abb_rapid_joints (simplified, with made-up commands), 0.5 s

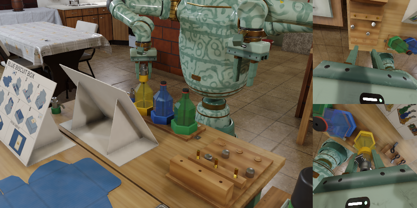R joints 106 28 -106 116 118 -91 56, 400 -86 189, 0 0 -100, 86 -52 0, 40. L joints 142 81 -123 116 141 -118 74, 391 410 307, 1 -1 -100, 0 -100 1, 39. Torso joints 314. Base. Camera 1096 867 590, -57 -71 -42, -78 63 1
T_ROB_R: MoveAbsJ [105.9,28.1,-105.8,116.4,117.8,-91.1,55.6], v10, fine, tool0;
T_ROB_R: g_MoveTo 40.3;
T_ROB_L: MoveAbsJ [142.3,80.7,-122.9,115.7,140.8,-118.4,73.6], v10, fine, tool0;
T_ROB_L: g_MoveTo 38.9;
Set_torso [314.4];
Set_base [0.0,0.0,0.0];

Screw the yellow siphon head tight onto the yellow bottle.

T_ROB_R: MoveAbsJ [108.6,27.3,-108.8,116.6,117.6,-87.7,74.3], v30, fine, tool0;
T_ROB_R: g_MoveTo 30.6;
Set_base [0.1,0.0,0.0];
